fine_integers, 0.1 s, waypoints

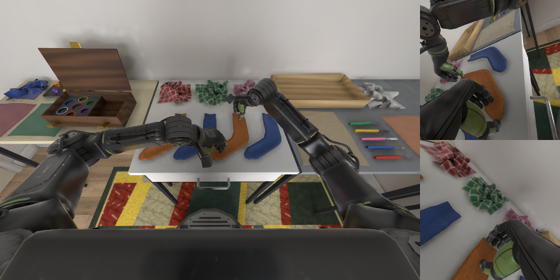R 576 -135 816, 0 0 -100, 98 20 0, 36, tips 15 21 124, 21 72 125, 4 73 125, -12 73 122, -27 75 109. L 364 -18 817, 0 0 -100, -55 83 0, 36, tips 15 -21 125, 21 -72 125, 4 -73 125, -12 -72 122, -27 -75 109. Base. Head 0 55. Camera 95 0 1291, 57 0 -82, 0 -100 0
57647,-13536,81569,-19908,-24281,0,3638,1522,2117,12392,2096,7231,12531,406,7278,12489,-1243,7260,12178,-2740,7494,10943,36385,-1758,81677,-9090,30028,-22,3635,1510,-2101,12458,2096,-7209,12528,407,-7262,12481,-1244,-7248,12170,-2727,-7505,10940,0,0,0,-18,9607

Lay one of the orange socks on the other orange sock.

57051,-13545,80506,-20143,-24077,1,3672,1494,2113,12383,2094,7276,12529,405,7247,12493,-1246,7254,12181,-2729,7534,10945,36420,-1788,80590,-9118,29988,-17,3614,1523,-2101,12474,2093,-7234,12523,408,-7279,12486,-1247,-7242,12173,-2709,-7555,10943,3,-3,-3,-45,9608
